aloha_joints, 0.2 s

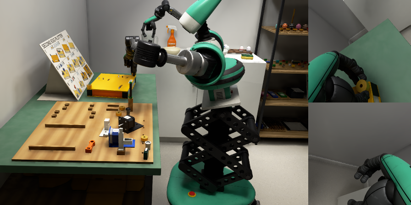R joints 128 89 -76 112 -97 92 -148, 475 -418 1053, 0 0 -100, 98 -20 0, 40, tips 15 19 125, 23 74 126, 6 74 125, -10 40 66, -22 39 60. L joints 126 43 -101 115 106 -50 -3, 466 -1 911, 0 1 -100, -31 95 1, 17, tips 15 -31 124, 24 -62 125, 7 -62 124, -10 -42 56, -22 -42 50. Torso joints 139. Base. Camera 63 1509 1378, 17 -91 -38, -98 -20 3
[2.194, 0.750, -1.763, 2.001, 1.849, -0.875, -0.048, 0.17, 0.015, -0.031, 0.124, 0.024, -0.062, 0.125, 0.007, -0.062, 0.124, -0.010, -0.042, 0.056, -0.022, -0.042, 0.050, 2.229, 1.548, -1.332, 1.950, -1.690, 1.612, -2.586, 0.41, 0.015, 0.019, 0.125, 0.023, 0.074, 0.126, 0.006, 0.074, 0.125, -0.010, 0.040, 0.066, -0.022, 0.039, 0.060, 0.139, 0.000, 0.000, 0.000]

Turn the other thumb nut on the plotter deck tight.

[1.980, 0.678, -1.554, 1.795, 2.088, -1.125, -0.688, 0.02, 0.016, -0.046, 0.119, 0.022, -0.056, 0.123, 0.006, -0.057, 0.122, -0.010, -0.042, 0.056, -0.022, -0.042, 0.050, 2.231, 1.547, -1.331, 1.948, -1.689, 1.614, -2.588, 0.42, 0.015, 0.020, 0.125, 0.023, 0.074, 0.126, 0.006, 0.074, 0.125, -0.011, 0.040, 0.066, -0.021, 0.039, 0.060, 0.138, 0.000, 0.000, 0.000]
